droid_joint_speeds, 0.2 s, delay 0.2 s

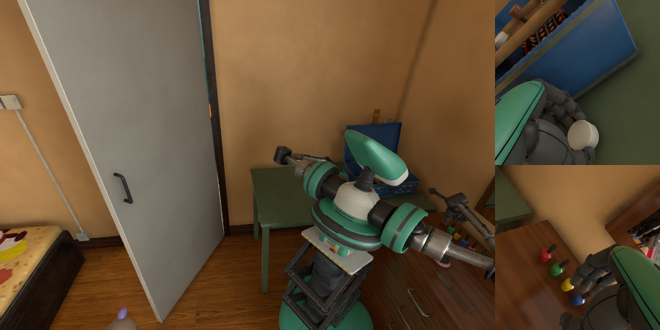R joints 111 82 -92 134 58 -73 64, 489 -267 165, 6 -1 -100, 99 -13 6, 35, tips 15 21 124, 21 71 125, 4 72 125, -13 72 121, -28 74 110. L joints 88 90 -93 117 84 -34 -4, 482 322 24, 2 -2 -100, -86 51 -3, 30, tips 15 -23 124, 21 -68 125, 3 -68 126, -12 -62 122, -27 -63 109. Torso joints 158. Base. Camera -808 -403 1080, 49 68 -54, 80 -60 -3

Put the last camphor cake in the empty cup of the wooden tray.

[0.00, -0.01, 0.00, -0.01, 0.00, 0.00, 0.00, 0.63, 0.000, 0.000, 0.000, 0.000, 0.000, 0.000, 0.000, 0.000, 0.000, 0.000, 0.000, 0.000, 0.000, 0.000, 0.000, 0.21, 0.05, 0.37, 0.26, 0.10, -0.52, 0.26, 0.84, 0.000, 0.000, 0.000, 0.000, 0.000, 0.000, 0.000, 0.000, 0.000, 0.000, 0.000, 0.000, 0.000, 0.000, 0.000, 0.000, 0.000, 0.000, 0.00]
